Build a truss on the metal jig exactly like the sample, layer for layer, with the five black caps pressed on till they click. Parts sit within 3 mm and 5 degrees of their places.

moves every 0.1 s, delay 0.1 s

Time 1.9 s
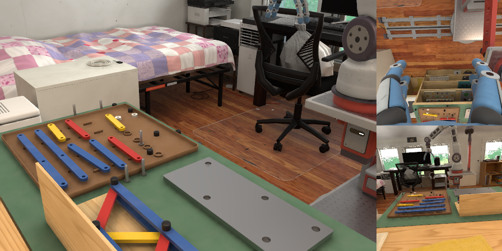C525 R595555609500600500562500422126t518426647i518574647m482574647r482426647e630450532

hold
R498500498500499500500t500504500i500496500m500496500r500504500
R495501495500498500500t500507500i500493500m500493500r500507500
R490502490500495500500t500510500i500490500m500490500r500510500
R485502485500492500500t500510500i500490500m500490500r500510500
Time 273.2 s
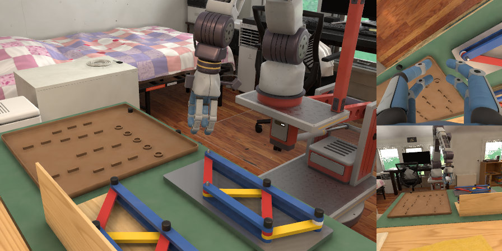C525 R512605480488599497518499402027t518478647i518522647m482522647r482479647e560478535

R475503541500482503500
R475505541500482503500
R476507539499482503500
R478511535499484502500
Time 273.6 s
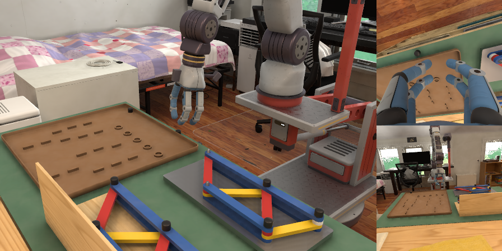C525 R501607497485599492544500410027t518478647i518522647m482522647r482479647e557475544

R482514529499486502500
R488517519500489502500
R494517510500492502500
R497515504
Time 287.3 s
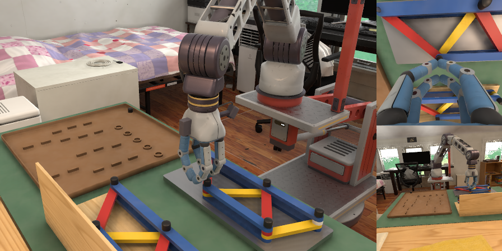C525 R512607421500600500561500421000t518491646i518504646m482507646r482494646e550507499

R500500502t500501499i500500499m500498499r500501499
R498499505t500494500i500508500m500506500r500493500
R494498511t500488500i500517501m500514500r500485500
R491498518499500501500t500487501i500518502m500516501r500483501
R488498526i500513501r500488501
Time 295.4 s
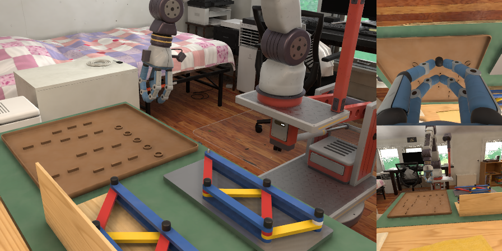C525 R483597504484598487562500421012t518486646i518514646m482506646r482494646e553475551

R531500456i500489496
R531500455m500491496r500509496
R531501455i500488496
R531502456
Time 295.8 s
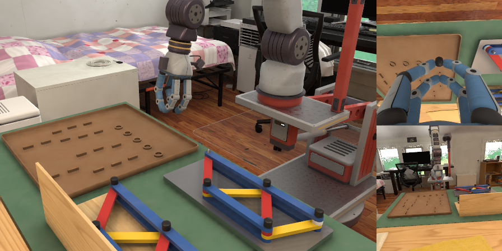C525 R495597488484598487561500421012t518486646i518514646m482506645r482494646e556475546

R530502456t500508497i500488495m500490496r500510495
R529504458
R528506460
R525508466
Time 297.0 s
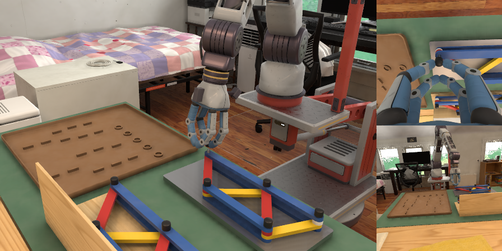C525 R515607458484598487562500421012t518486646i518514646m482506646r482494646e560482526

hold
hold
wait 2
R500502500
R500504500
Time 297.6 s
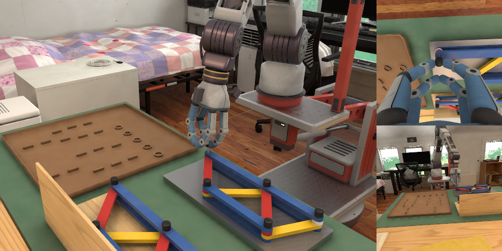C525 R515607458484598487561500421012t518486646i518514646m482506646r482494646e560482526

R500506500
R500506500
R500506500
R500505500
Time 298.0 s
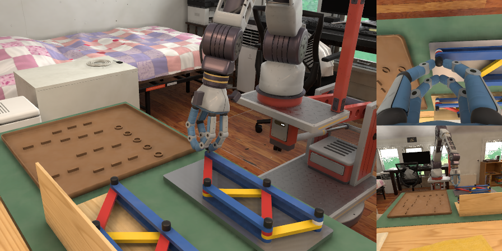C525 R515609458484598487561500421012t518486646i518514646m482506646r482494646e559483525

R500505500
R500505500
R500504500
R500500500
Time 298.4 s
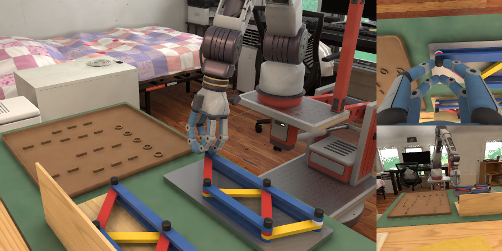C525 R514611458484598487561500421012t518486646i518514646m482506646r482494646e558484524

hold
hold
hold
hold
hold
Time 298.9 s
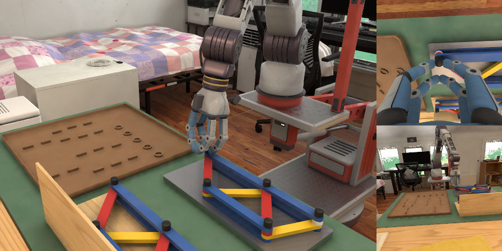C525 R514611458484598487561500421012t518486646i518514646m482506646r482494646e558483524

Rt500507498i500490497m500492497r500508497
R500500500t500503499i500496499m500496499r500503499
Rt500499500i500501500m500500499r500499500
R500500500m500501500
Rt500499500
Rt500499500i500501500m500501500r500499500
Rt500498500i500502500m500502500r500498500
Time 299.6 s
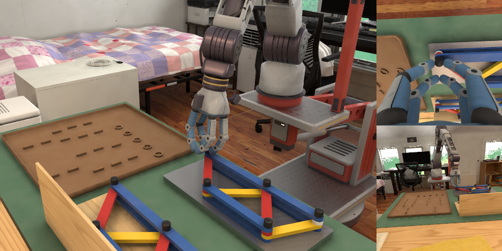C525 R515611458484598487561500421016t518484647i518516646m482508646r482492646e558483524

Rt500495500i500505500m500506500r500494500
Rt500496500i500504500m500510500r500491500
Rt500498500i500502500r500491500
Rt500501500m500506501
R499498500502500498500i500499500
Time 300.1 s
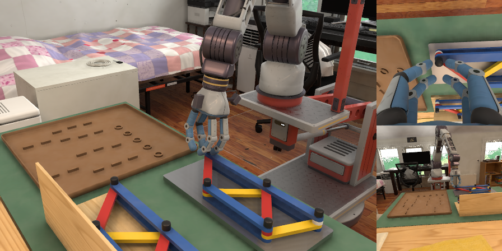C525 R515611458484598487561500421024t518480647i518520647m482517646r482484646e558483524

R499496499504500494500
R499494499506500492500i500499500
R499494500508500491500
R500495500507500492500
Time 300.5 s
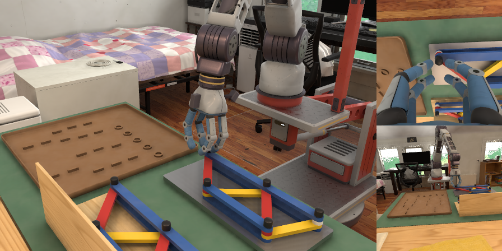C525 R514609458491599492561499421022t518481647i518519646m482518647r482482646e557485523

R500497499505500494500
hold
R500500500501500499500
hold
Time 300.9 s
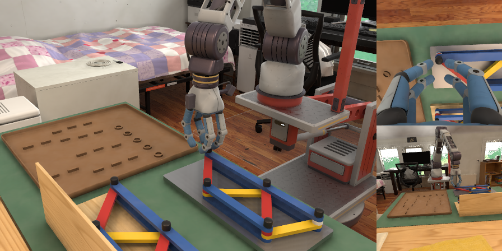C525 R515608458500600500561500421022t518481647i518519646m482518647r482482646e554487521

hold
Rt500503500i500498500m500497500r500502501
Rt500505500i500495500m500494500r500504501
Rt500505500
Rt500505500i500495500m500494500r500506500
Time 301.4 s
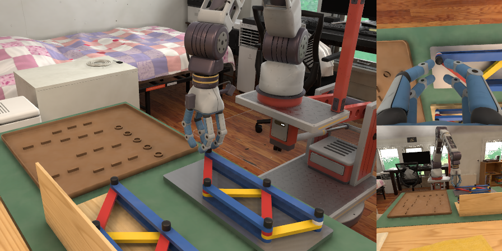C525 R515608458500600500561500421015t518485647i518516647m482515647r482484647e554487521

Rt500505500i500495500m500494500r500506500
Rt500505500i500495500m500494500r500506500
Rt500505500i500495500m500494500r500506500
Rt500505500i500495500m500495499r500506499
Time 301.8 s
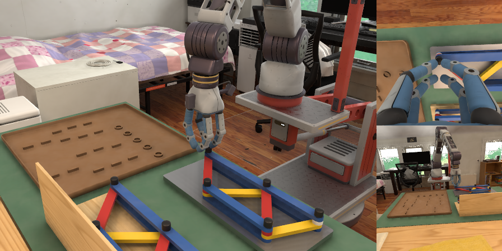C525 R515608458500600500561500421002t518492647i518510647m482507647r482491647e554487521

Rt500504500i500495500
R500502500t500502499i500497499m500496498r500504498
R500504500t500509495i500486493m500484493r500515493
R500505500t500507497i500490495m500488495r500512495
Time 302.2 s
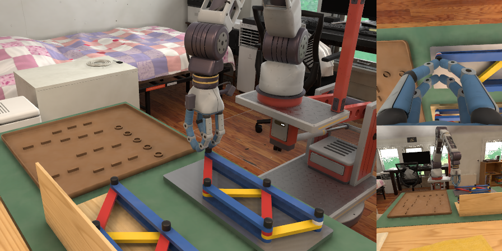C525 R515608458500600500561500421000t518494647i518507647m482506647r482493647e554487521

R500506500t500506497i500492496m500490496r500510496
R500508500
R500510500t500506498i500491497
R500511500i500491497
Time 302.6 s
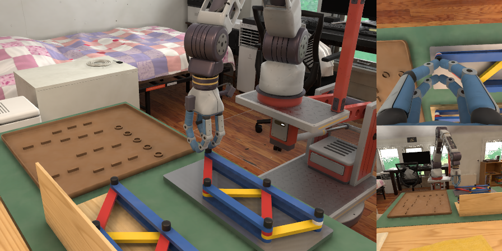C525 R515609458500600500561500421000t518495646i518508646m482505647r482493647e554487520

R500500500
hold
hold
Rt500506497i500490496m500489495r500512495
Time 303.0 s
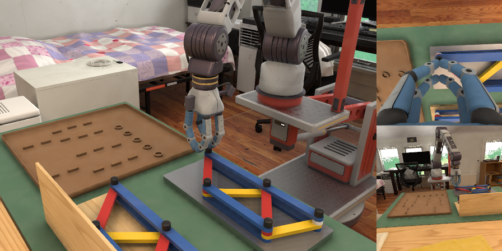C525 R515609458500600500561500421000t518495646i518507646m482505647r482493647e554487520

Ri500489495m500488494r500513494
Rt500508496i500488494m500486493r500514493
R500500501i500486494m500485493r500515493
R500496501t500509495i500485493m500484492r500517492
R500493500t500510495i500484492m500483491r500518491
R500494500t500511494i500483491m500481490r500519490
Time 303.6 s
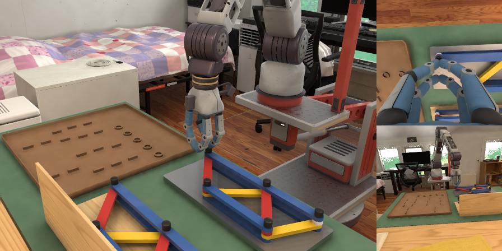C525 R515608458500600500561500421000t518495646i518506646m482505647r482494647e554487521

Rt500512494i500482491m500480490r500520490
Rt500513494i500481490m500479489r500521489
Rt500513493i500480489m500478488r500522488
R500499500t500512494i500481490m500479489r500521489
R500496500t500498498i500496496m500495495r500505495
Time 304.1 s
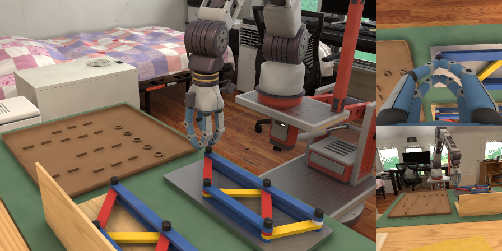C525 R515607458500600500561500421000t518496646i518506646m482505647r482494647e554486521

R500490500t500482501i500519501m500520500r500481500
R500483500t500470501i500532501m500530500r500469500
R500476500t500472501i500531502m500532501r500469501
R501469501t500482499
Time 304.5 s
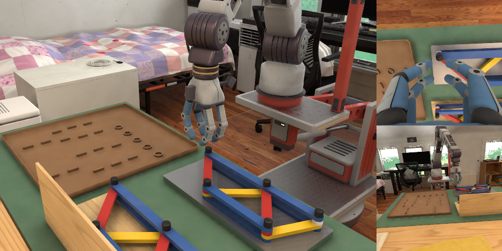C525 R515601458500600500561500421037t518473647i518526647m482524647r482474647e555485523

R502463504t500493500r500492500
R505459508m500503500
R508459514i500501500
R512465519i500499500
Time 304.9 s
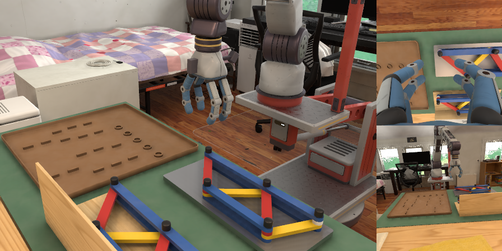C525 R516586461500600500561500421061t518462647i518538647m482538646r482461647e560480530

R516475525500500499500r500501500
R520486531
R521493534
R521499534
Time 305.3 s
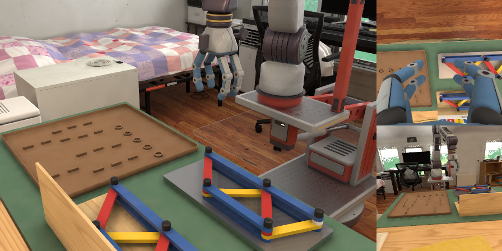C525 R524576472500600499561499421060t518462647i518538647m482539646r482462647e568473542

R519502531
R515505524
R511507518
R507507510
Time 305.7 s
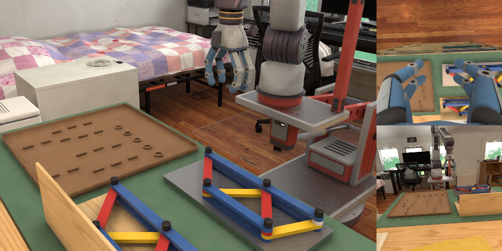C525 R531578484500600499561499421060t518462647i518538647m482539646r482462647e575469553

R503505505
hold
R500501501
hold
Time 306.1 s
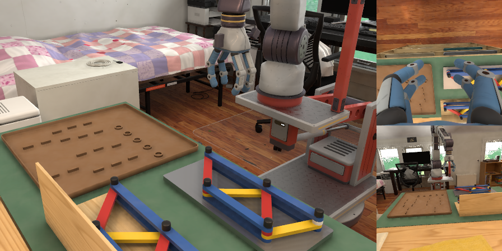C525 R532579486500600499561499421060t518462647i518538647m482539646r482462647e576469554

hold
hold
hold
hold
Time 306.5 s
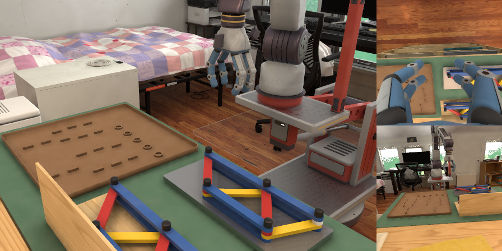C525 R532579486501600500561499421060t518462647i518538647m482539646r482462647e576469554

hold
hold
hold
hold
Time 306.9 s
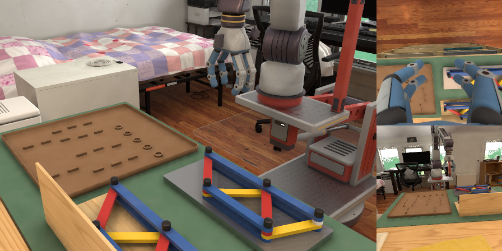C525 R532579486501600500561499421060t518462647i518538647m482539646r482462647e576469554

done
